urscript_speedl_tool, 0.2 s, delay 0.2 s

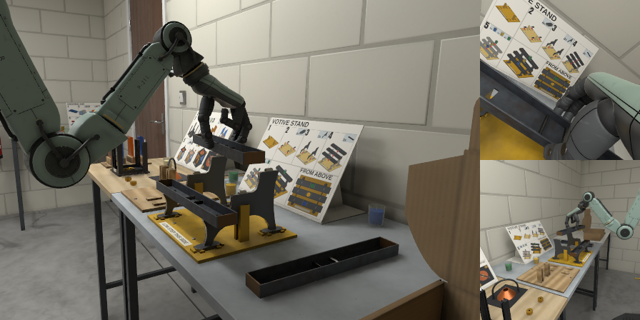R -41 109 865, 1 100 -1, 92 -1 39, 45, tips 19 24 149, 31 87 150, 8 88 150, -13 51 67. Base. Camera 329, 0 18 98, 100 -1 0

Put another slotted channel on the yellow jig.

speedl(in_tool([0.013, -0.003, 0.107, -0.01, 0.04, -0.20]), a=5)
rq_move(188)
set_thumb([0.000, 0.000, 0.000])
set_index([0.000, 0.000, 0.000])
set_middle([0.000, 0.000, 0.000])
set_ring([0.000, 0.000, 0.000])
set_base([0.000, 0.000, 0.00])
